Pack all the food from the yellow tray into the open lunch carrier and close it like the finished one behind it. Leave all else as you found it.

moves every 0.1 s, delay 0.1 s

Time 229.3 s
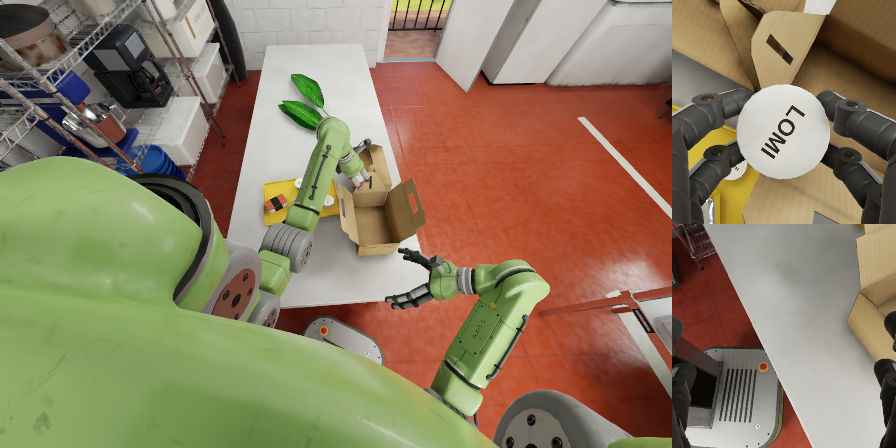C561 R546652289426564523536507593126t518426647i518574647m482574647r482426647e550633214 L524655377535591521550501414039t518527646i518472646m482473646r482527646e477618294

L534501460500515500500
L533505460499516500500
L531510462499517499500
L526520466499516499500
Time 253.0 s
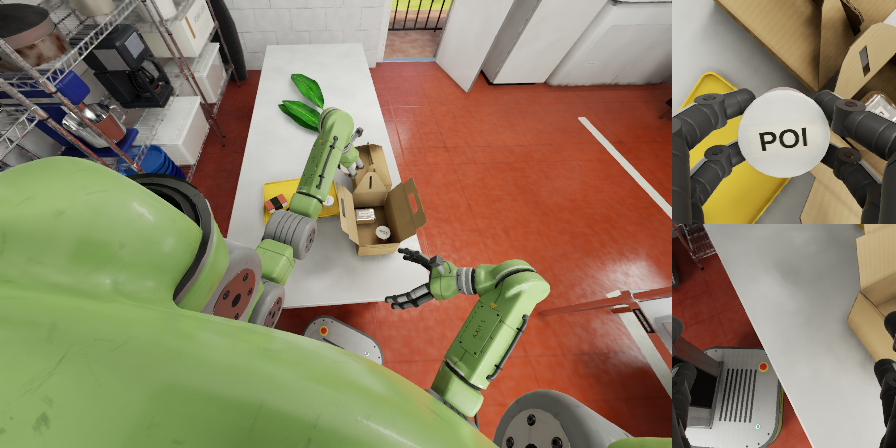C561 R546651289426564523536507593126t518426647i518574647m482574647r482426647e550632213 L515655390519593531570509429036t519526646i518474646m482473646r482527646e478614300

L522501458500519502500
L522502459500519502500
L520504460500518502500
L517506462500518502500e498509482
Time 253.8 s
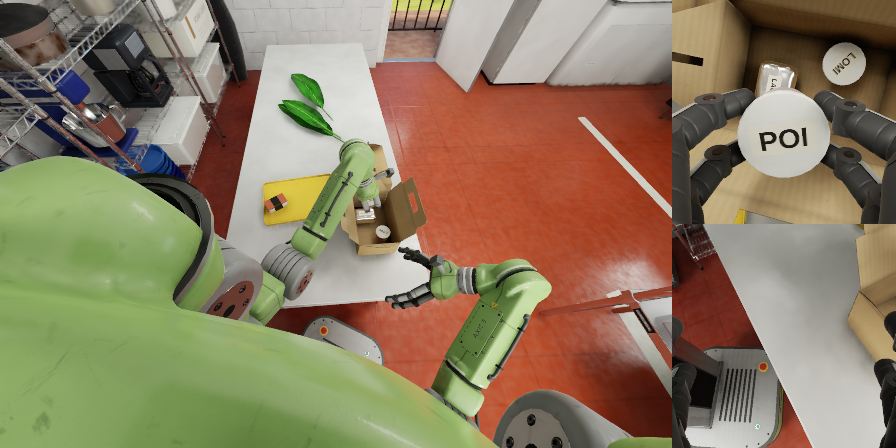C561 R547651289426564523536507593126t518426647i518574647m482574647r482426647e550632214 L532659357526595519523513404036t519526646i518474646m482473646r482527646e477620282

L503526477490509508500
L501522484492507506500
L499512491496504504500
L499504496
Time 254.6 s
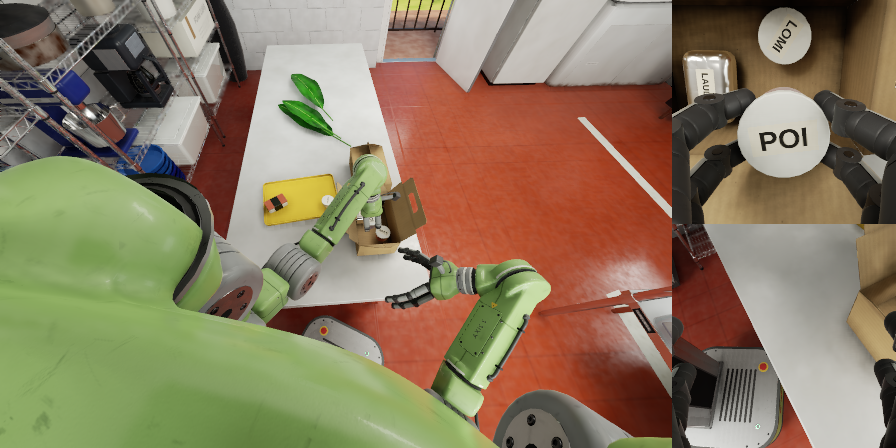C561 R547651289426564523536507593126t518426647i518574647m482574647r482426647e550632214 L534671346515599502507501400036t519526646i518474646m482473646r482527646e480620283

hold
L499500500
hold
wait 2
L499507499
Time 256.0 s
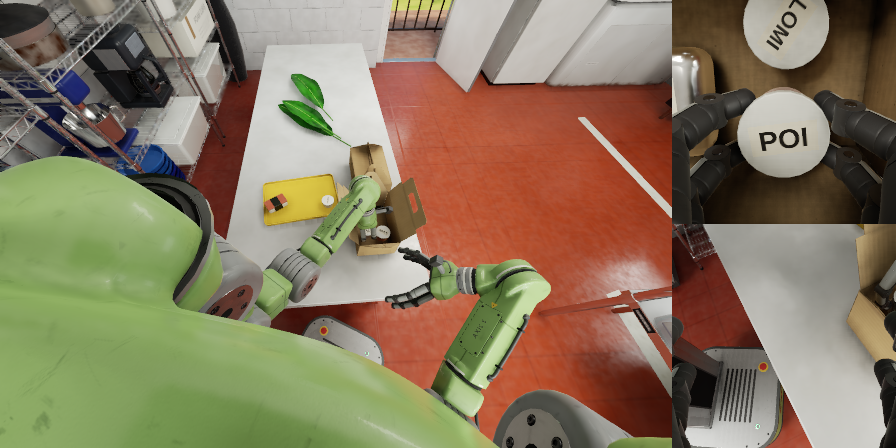C561 R546651289426564523536507593126t518426647i518574647m482574647r482426647e550632214 L533693346516599501508499400036t519526646i518474646m482473646r482527646e479627282

L500514499t500497499i500505499m500506498r500494498
L500508499t500499500i500502500m500502500r500498500
Lt500501500i500499500m500499500r500501500
Lt500501500i500499500m500499500r500501500
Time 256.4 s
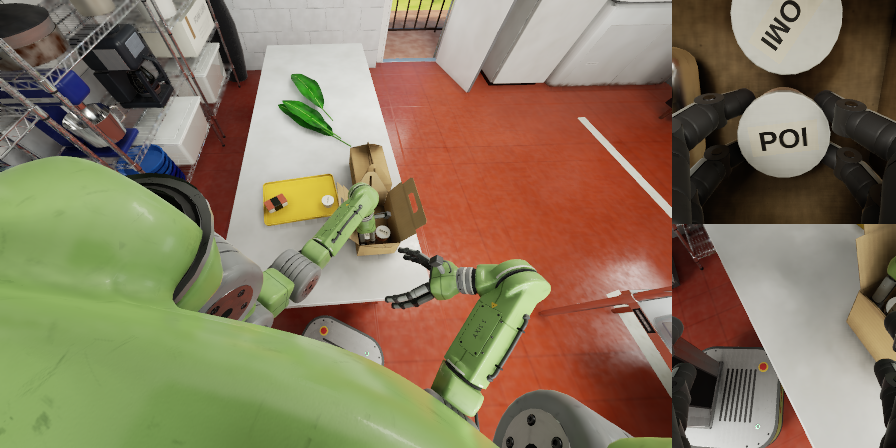C561 R546651289426564523536507593126t518426647i518574647m482574647r482426647e550632214 L533700346516599501508500400037t519526646i518473646m482473646r482527646e479629283

Lt500502500i500498500m500498500r500502500
Lt500502500i500498500m500498500r500502500
Lt500506500i500494500m500494500r500506500
Lt500507500i500493500m500493500r500507500
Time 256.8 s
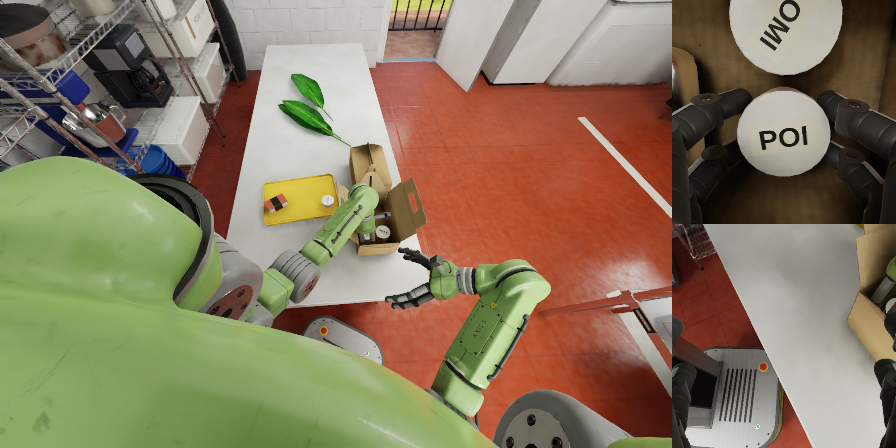C561 R546651289426564523536507593126t518426647i518574647m482574647r482426647e550632214 L533700346516599501508500400042t519529646i518471646m482471646r482529646e479629282

hold
hold
Li500498500
Lt500501500
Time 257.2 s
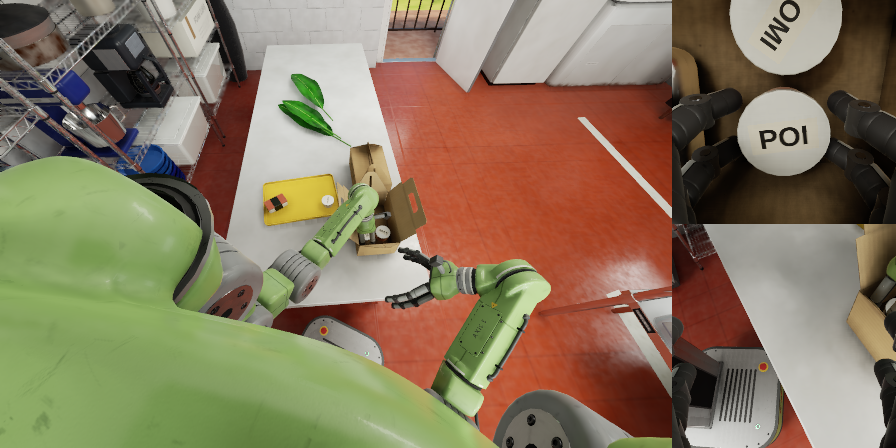C561 R547651289426564523536507593126t518426647i518574647m482574647r482426647e550632214 L533700346516599501508500400056t519536646i518464646m482464646r482536646e479629282

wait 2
L500491500
L500481500
L499466499
L499454499
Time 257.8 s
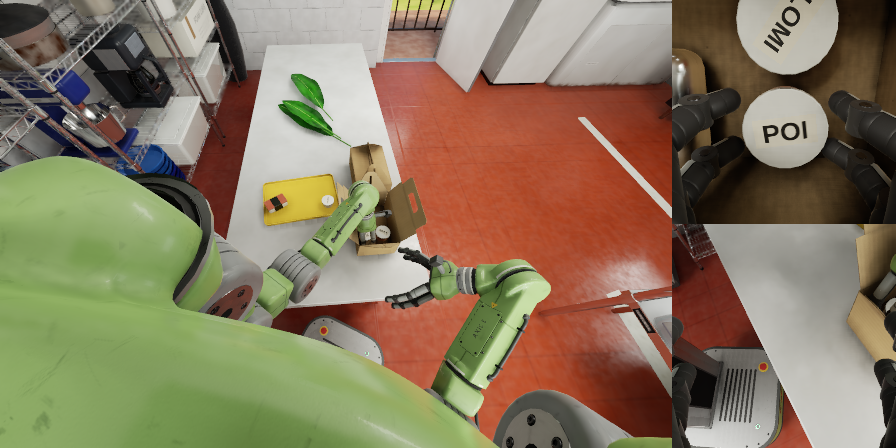C561 R546651289426564523536507593126t518426647i518574647m482574647r482426647e550632214 L533696346516599501508500400056t519536646i518464646m482464646r482536646e479628282

L498447499
L496445498500499500500r500501500
L491445496499498500500e497485499
L487446495499496499500
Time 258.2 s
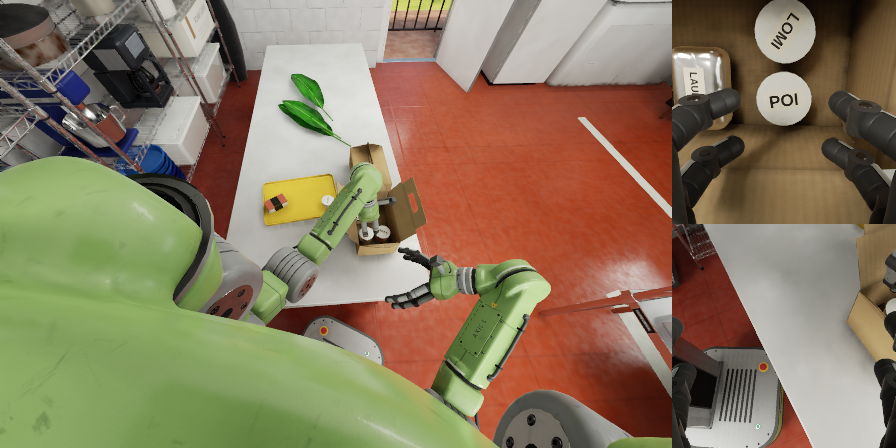C561 R546651289426564523536507593126t518426647i518574647m482574647r482426647e550632214 L533678346516599502508501400057t519536646i518464646m482464646r482536646e478621281

L480449500500495499500
L474454507500494499500t500501500i500498500m500498500r500501500
L467465519500492498500
L461477529500491498500t500502500r500502500
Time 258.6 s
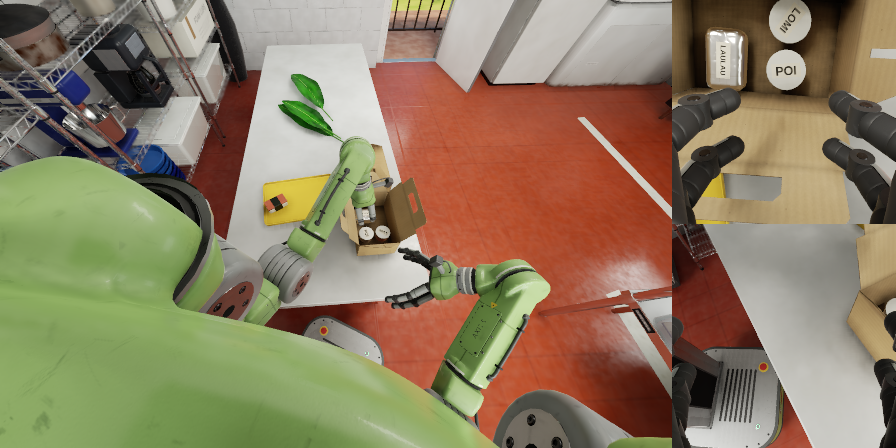C561 R546651289426564523536507593126t518426647i518574647m482574647r482426647e550632214 L526656346518598503514501401057t519536646i518464646m482464646r482537646e475614280

L459489535500491498500
L460495538501491498500
L460499539501491498500e493500522
L460500539501492498500t500501500i500499500m500499500e492500525
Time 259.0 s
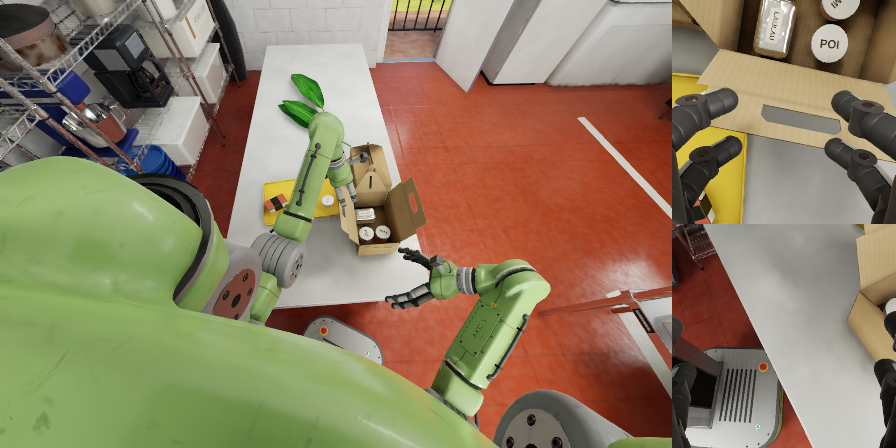C561 R547651289426564523536507593126t518426647i518574647m482574647r482426647e550632214 L508648360521598506528500404060t519538646i518462646m482462646r482538646e472611287

L462506538502491498500
L464513537502490498500i500498500m500498500r500501500
L470525533502491498500
L478537529502492499500
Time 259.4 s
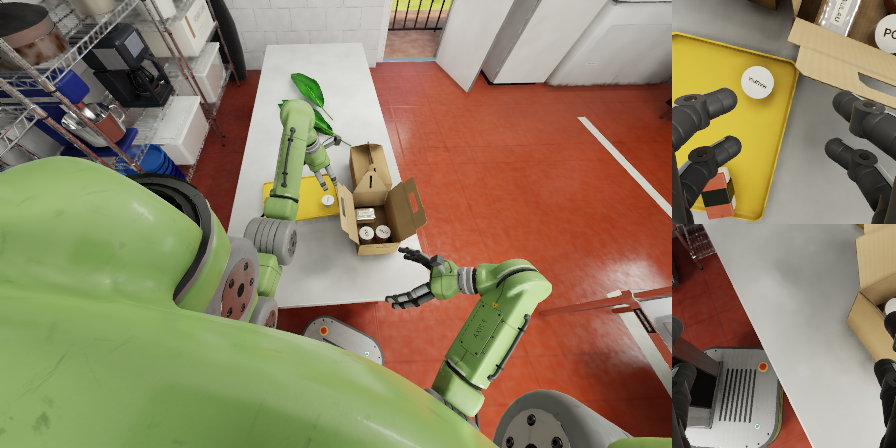C561 R547650289426564523536507593126t518426647i518574647m482574647r482426647e550631214 L492650377524597510541499409062t519539646i518461646m482461646r482538646e468610297

L488547521502493499500
L495550514502494499500t500501500r500501500
L500545508502496499500
L502535504502497500500
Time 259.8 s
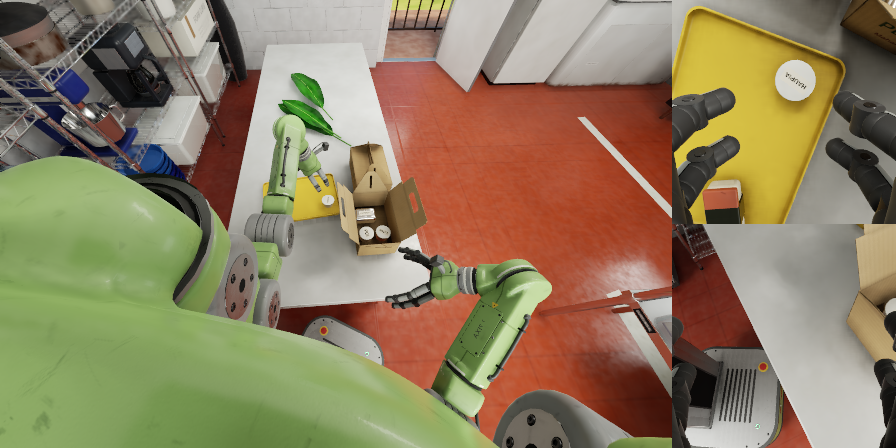C561 R547650289426564523536507593126t518426647i518574647m482574647r482426647e550631213 L485668387525596513550499413063t519539646i518460646m482460646r482539646e466616302

L502520501501498500500
hold
L501500499
hold
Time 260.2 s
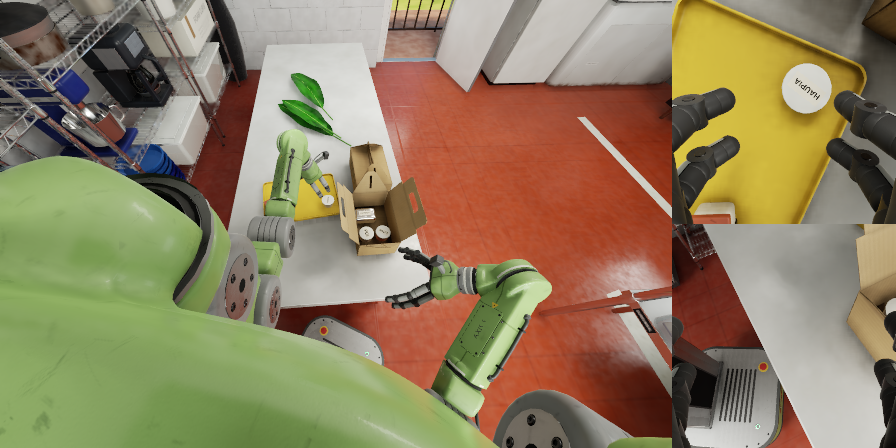C561 R547650289426564523536507593126t518426647i518574647m482574647r482426647e550631213 L486678389525596515552499415063t519540646i518460646m482460646r482539646e466619302

hold
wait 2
L501499498
hold
hold
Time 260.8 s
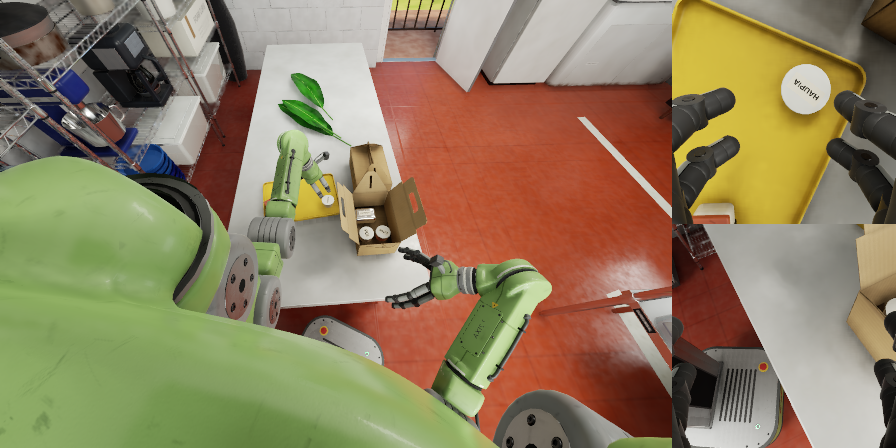C561 R547650289426564523536507593126t518426647i518574647m482574647r482426647e550631214 L486678389525596515552500415063t519540646i518460646m482460646r482539646e466619302

hold
L503506498
L508513497
L512519496501500500500
L513522495
